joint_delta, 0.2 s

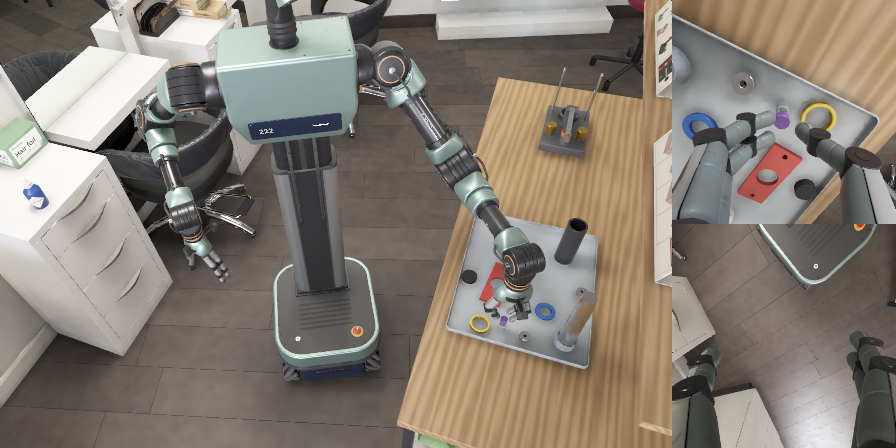R joints -49 31 119 22 -68 -34, 159 -338 816, 0 0 -100, 64 77 0, 126, tips 0 -75 146, 12 74 147, -12 74 147. L joints 22 31 70 -151 94 -105, 510 473 916, 0 0 -100, -8 -100 0, 19, tips 0 20 144, 12 -16 146, -12 -16 146. Torso joints 850. Base. Camera 1158 43 2129, -64 2 -77, 11 99 -6

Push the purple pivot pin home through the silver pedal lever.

Rt500500500i500500500m500500500 L500490478490479493498t500497501i500503501m500503501 B500500500
